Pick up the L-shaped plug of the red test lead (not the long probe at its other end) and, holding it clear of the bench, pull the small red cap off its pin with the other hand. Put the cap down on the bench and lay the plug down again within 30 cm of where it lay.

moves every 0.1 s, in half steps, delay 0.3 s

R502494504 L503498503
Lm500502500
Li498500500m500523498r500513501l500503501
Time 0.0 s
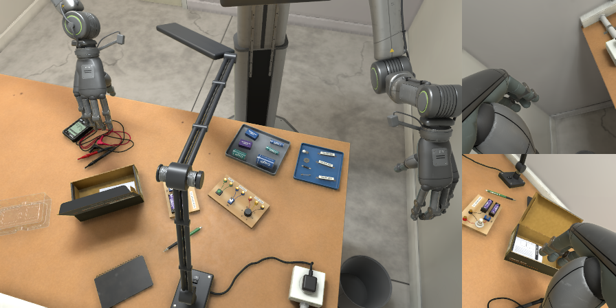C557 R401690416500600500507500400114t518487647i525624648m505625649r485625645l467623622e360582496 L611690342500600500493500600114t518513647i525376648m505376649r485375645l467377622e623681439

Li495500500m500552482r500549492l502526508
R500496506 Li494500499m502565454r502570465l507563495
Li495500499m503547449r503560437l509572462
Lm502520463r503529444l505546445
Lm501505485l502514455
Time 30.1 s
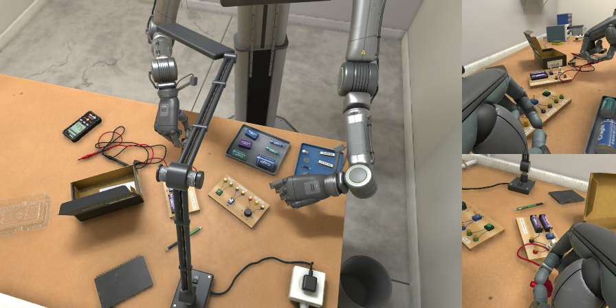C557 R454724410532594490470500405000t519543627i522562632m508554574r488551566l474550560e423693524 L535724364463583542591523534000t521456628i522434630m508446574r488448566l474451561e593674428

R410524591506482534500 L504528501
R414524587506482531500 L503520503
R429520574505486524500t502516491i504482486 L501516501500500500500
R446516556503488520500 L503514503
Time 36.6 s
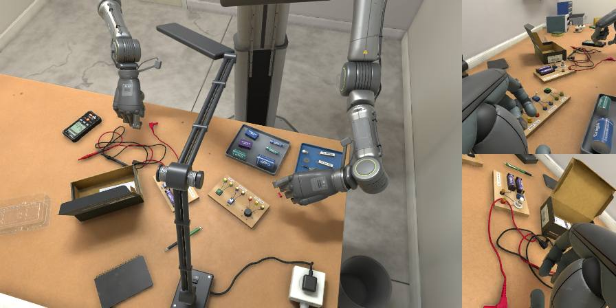C557 R415724427496600496505496400006t521538627i521574629m507552587r488548578l475547570e385658535 L538715364468585543592518534027t519476628i519413630m508448588r488452578l474453571e594675428

R496502463488454513500t500500501i500498500m500500501r500500501l500501500
R496502463486456512500t500496502i499504502r500500502l500500502
R498502465486456512500t500498501
R495502465486456512500m500500501
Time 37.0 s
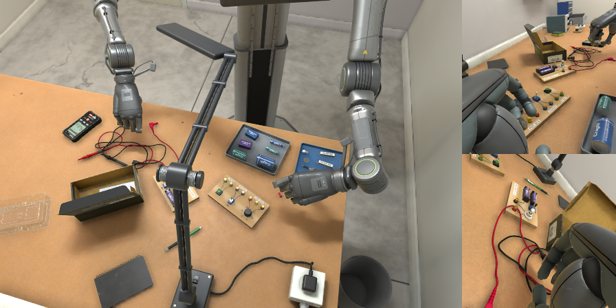C557 R414725420491599488531491405004t521539627i521571629m508551588r488548578l475547570e383658531 L538715364468585543592518534027t519476628i519413630m508448588r488452578l474453571e594675428

R495502465488454513500
R495502465488454513500
R495502465488456513500
R495502465488456513500
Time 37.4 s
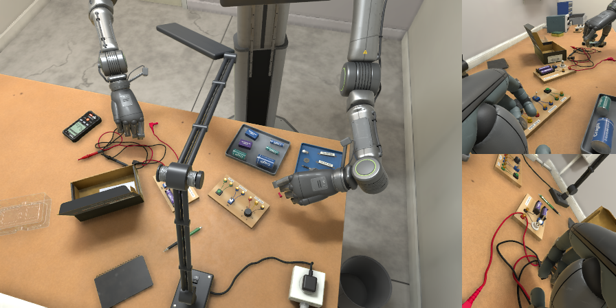C557 R413725415488597479552488415007t521538628i521574629m508551588r488548578l474547571e381658526 L538715364468585543592518534027t519476628i519413630m508448588r488452578l474453571e594675429

R494504463488456513500
R494502463486454512500
R494502463486454512500
R494502463488454513500 L500498503
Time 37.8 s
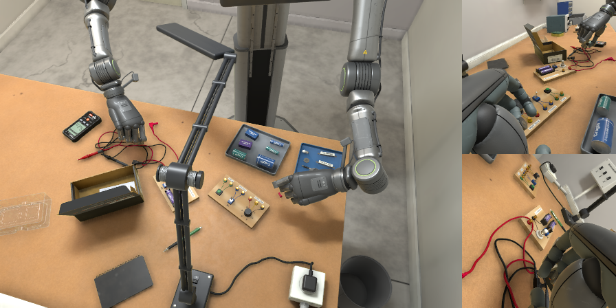C557 R412726408488594469572487432007t521538628i521574629m508551589r488548578l474547571e380659520 L538715364468585543592518534027t519476628i519413630m508448588r488452578l474453571e594675429

R495502462486454514500
R494504463488454513500
R495502465488456513500
R495502465488456513500
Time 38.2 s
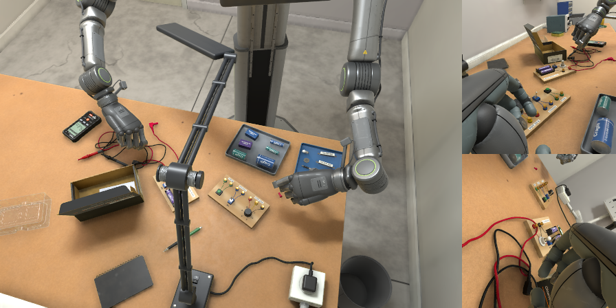C557 R411727401491591460588489454007t521538628i521574629m508551589r488548578l474547571e380660513 L538715364468585543592518534027t519476628i519413630m508448588r488452578l474453571e594675429

R495500468489460512500
R495500473490466510500
R497500480493476507500
R500500489496486504500
